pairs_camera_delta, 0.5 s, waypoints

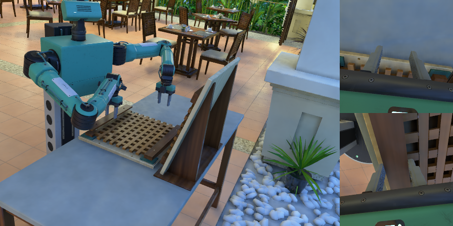R -329 11 1732, -13 90 42, 90 29 -34, 45. L -37 -64 1896, -12 90 42, 89 28 -35, 53. Base. Camera 863, 13 -90 -43

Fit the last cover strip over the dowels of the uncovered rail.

R: position x=-2 y=+10 z=+5 rotation rx=+0.3 ry=-0.6 rz=-0.1 grip=-11 | L: position x=+0 y=+0 z=+1 rotation rx=+0.4 ry=-0.6 rz=+0.3 | base forward=+0 left=+0 turn_left=+0.0
